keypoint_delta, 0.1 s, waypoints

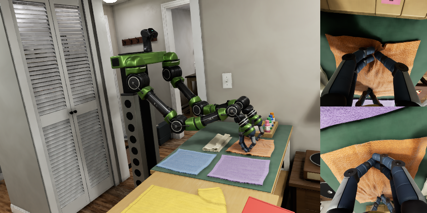R 428 597 1313, 1 100 0, -78 0 62, 0, tips 0 -2 146, 12 5 147, -12 5 147. L 522 596 1456, 0 100 0, 83 0 -56, 0, tips 0 11 146, 12 -6 147, -12 -5 148. Base. Camera 1437, -3 22 98, 99 12 0

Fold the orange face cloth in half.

R500498501500500498500500498t500521487i500483491m500481490 L500501500501501500501501500t500477487i500518491m500520489 B500500500
